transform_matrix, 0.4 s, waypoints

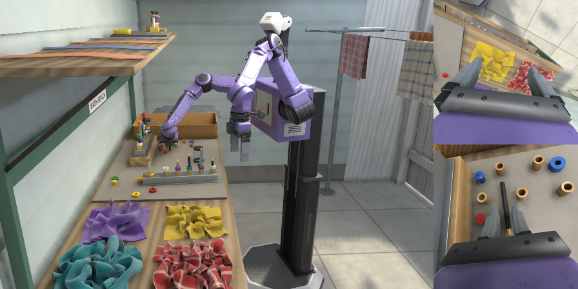R 523 -420 47, -12 -70 -70, -99 16 0, 28. L 405 426 291, 0 0 -100, 0 100 0, 94. Base. Camera 823 1552 749, -27 -90 -33, -96 28 0
right matrix: -0.117 -0.986 -0.115 0.523 -0.694 0.164 -0.701 -0.420 0.711 -0.002 -0.704 0.047; gripper: 0.028
left matrix: -1.000 0.001 0.001 0.405 0.001 1.000 0.001 0.426 -0.001 0.001 -1.000 0.291; gripper: 0.094
base: 0.000 0.000 0.000

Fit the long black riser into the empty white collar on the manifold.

right matrix: -0.117 -0.986 -0.115 0.524 -0.694 0.164 -0.701 -0.420 0.711 -0.002 -0.704 0.031
left matrix: -1.000 0.001 0.000 0.405 0.001 1.000 0.001 0.426 0.000 0.001 -1.000 0.291
